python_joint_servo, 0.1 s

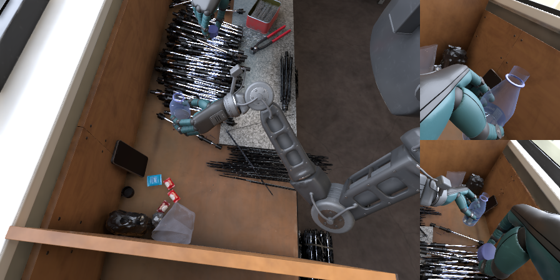R joints 92 40 -79 107 -94 66 -165, 516 -37 299, 0 0 -100, 59 81 -1, 14, tips 15 26 124, 15 65 126, 7 44 63, -10 43 56. L joints 17 23 -37 120 -27 -80 128, 584 147 175, 81 -35 -48, -40 -92 0, 42, tips 15 -17 124, 21 -74 125, 4 -74 125, -12 -72 122. Torso joints 286. Base. Camera 468 478 775, 4 -39 -92, -99 -11 0
right.servo_j([1.598, 0.704, -1.374, 1.871, -1.642, 1.147, -2.882])
right.gripper.move(0.014)
right.move_thumb(0.015, 0.026, 0.124)
right.move_index(0.015, 0.065, 0.126)
right.move_middle(0.007, 0.044, 0.063)
right.move_ring(-0.010, 0.043, 0.056)
left.servo_j([0.290, 0.400, -0.644, 2.091, -0.475, -1.399, 2.231])
left.gripper.move(0.042)
left.move_thumb(0.015, -0.017, 0.124)
left.move_index(0.021, -0.074, 0.125)
left.move_middle(0.004, -0.074, 0.125)
left.move_ring(-0.012, -0.072, 0.122)
torso.move(0.286)
base.move(0.000, 0.000, 0.000)

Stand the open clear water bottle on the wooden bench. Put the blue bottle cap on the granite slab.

right.servo_j([1.539, 0.789, -1.424, 2.053, -1.759, 1.096, -2.743])
right.gripper.move(0.001)
right.move_thumb(0.016, 0.040, 0.121)
right.move_index(0.017, 0.050, 0.121)
right.move_ring(-0.010, 0.042, 0.056)
left.servo_j([0.277, 0.392, -0.624, 2.050, -0.527, -1.435, 2.282])
left.gripper.move(0.027)
left.move_thumb(0.017, -0.048, 0.116)
left.move_index(0.021, -0.057, 0.121)
left.move_middle(0.004, -0.065, 0.123)
left.move_ring(-0.012, -0.068, 0.121)
